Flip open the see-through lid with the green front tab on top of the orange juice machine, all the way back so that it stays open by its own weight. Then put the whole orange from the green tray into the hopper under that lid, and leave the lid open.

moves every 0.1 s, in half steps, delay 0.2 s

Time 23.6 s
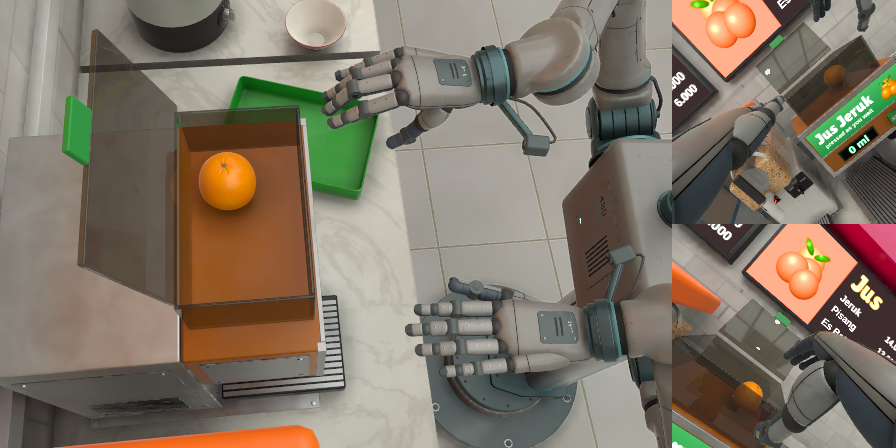C568 R517663344433574489427433488090t515495622i521599620m504601623r488601619l472599600e610674424 L548688291453588501588547499026t556397574i527360592m504350597r483359592l460380581e619712226

hold
hold
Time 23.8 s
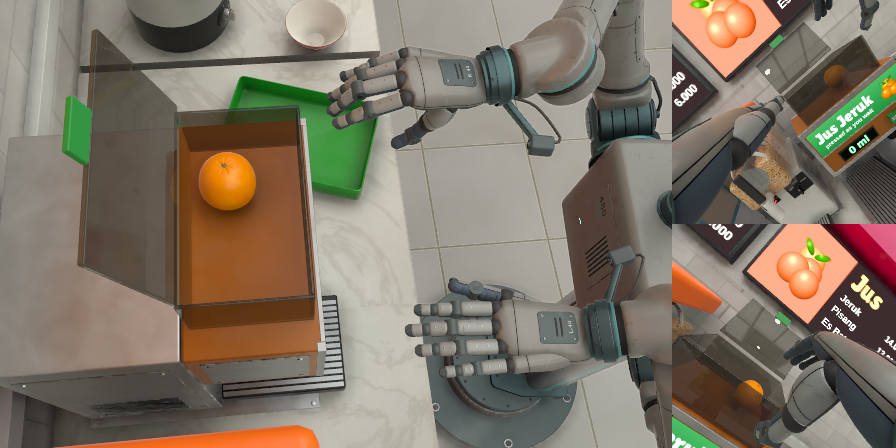C568 R518663344434574489427433488090t515495622i521599620m504601623r488601619l472599600e610674424 L548688291453588501588547499026t556397574i527360592m504350597r483359592l460380581e619712226

hold
hold
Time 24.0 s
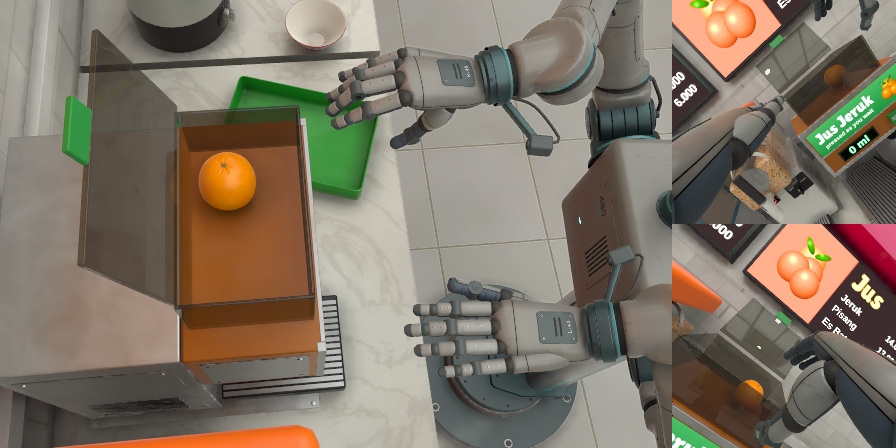C568 R518663344434575489426433488090t515495622i521599620m504601623r488601619l472599600e610674424 L547688291453589500589547499026t556397574i527360592m504350597r483359592l460380581e619712226

hold
hold
